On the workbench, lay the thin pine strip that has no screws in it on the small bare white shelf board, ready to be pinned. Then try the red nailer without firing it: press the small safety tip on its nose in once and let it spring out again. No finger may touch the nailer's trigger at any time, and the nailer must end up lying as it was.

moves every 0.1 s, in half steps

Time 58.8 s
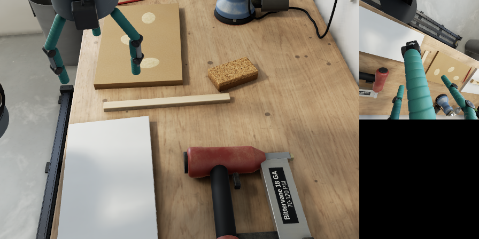C549 R458617385494599513405490531128e429513338

R500500500500500500497
R502502501498494499500
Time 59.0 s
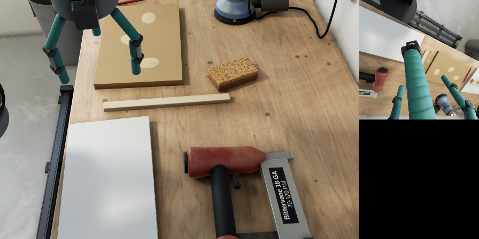C549 R458617385494599513405490531127e429513338

R505504504495488496495
R505506507493484496500
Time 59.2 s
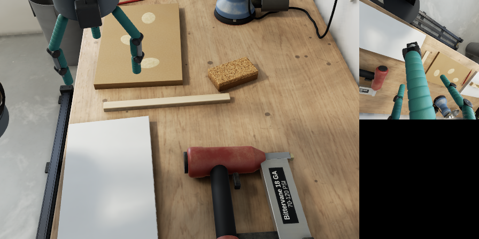C549 R459618385495599510404492526123e430513340

R504506508493480496495
R506508508494476495500
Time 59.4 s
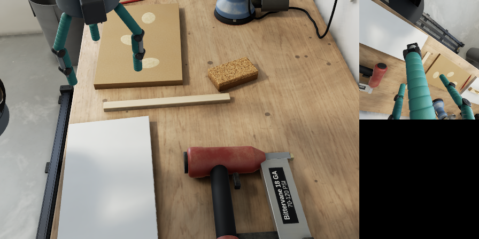C549 R459618386496600507402494518118e431514342

R508510509491470492493
R509510511488468493500
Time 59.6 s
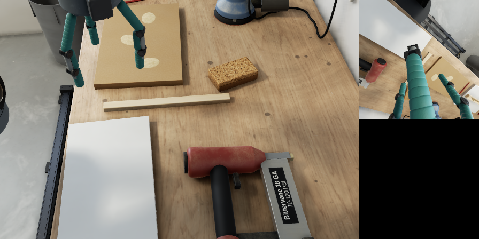C549 R460619387498600503400498506113e432514345

R511512512488468493494
R511512512488466493500
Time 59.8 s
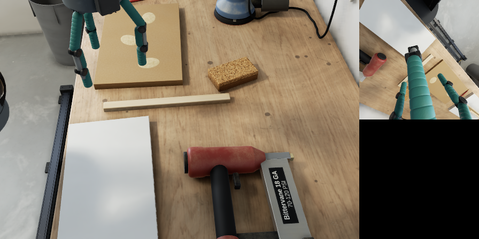C549 R461621388501600498400500493109e433515349

R509510511488466493494
R509510511489466491500
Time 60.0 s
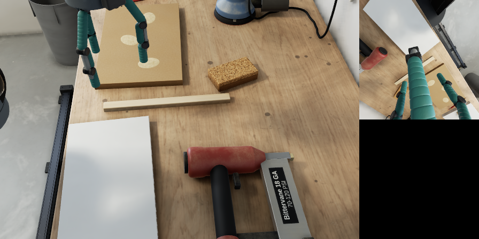C549 R462622390504600493402502480104e434515353

R511512512489466491494
R511512512489466491500
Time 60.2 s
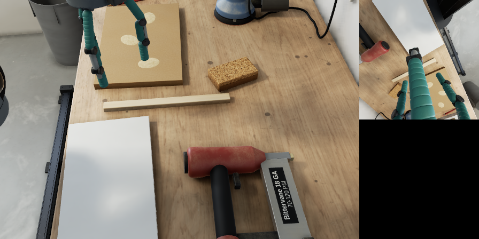C549 R464623391508599490406504467099e434516356

R511512512488468493494
R511512512488468493500
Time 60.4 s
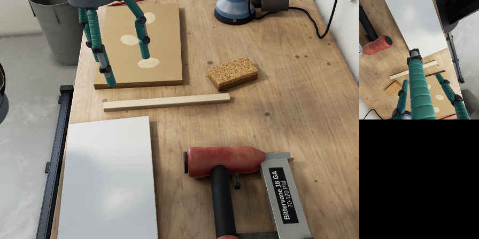C549 R465625392512598487411505455094e434517360

R511512512488466493494
R511512512491466492500
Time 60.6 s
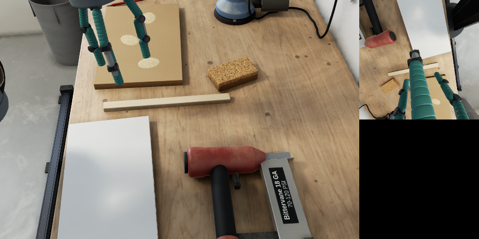C549 R466626394517597484418505443090e434518363

R511514512491466492494
R512514510488466493500
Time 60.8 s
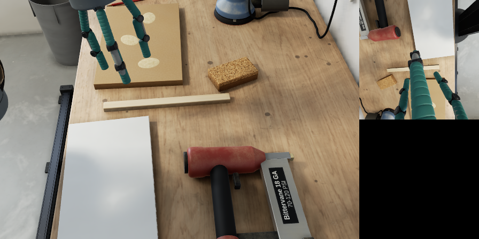C549 R467628395522596483426505433085e434518366

R511514512488466493494
R511512515489468491500
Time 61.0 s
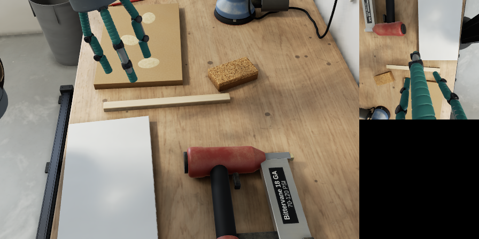C549 R469629396527595482436504423081e433519369

R511514512489468491495
R512514510488466493500
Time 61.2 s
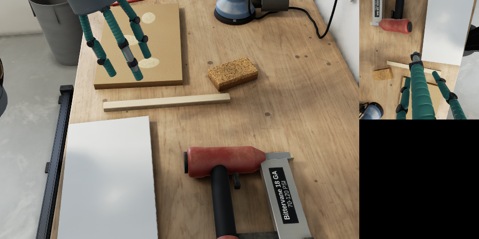C549 R470631398532593481446502416077e433520372

R512514510488466493495
R511516512489466491500
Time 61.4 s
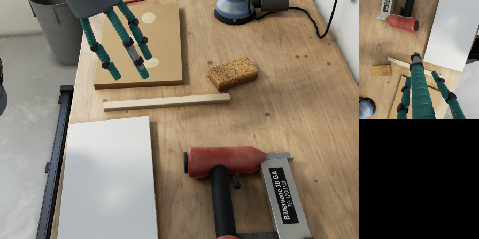C549 R472632399537591482458499409073e432521375

R513516513489466491494
R513516513488466493500
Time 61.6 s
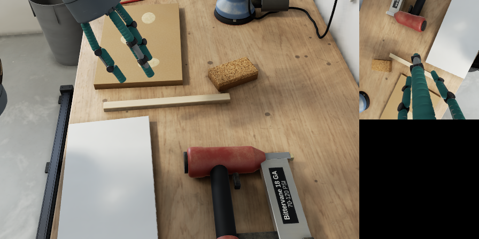C549 R473634400543589483470496405068e432523377

R511518512490466494495
R512518510490466494500
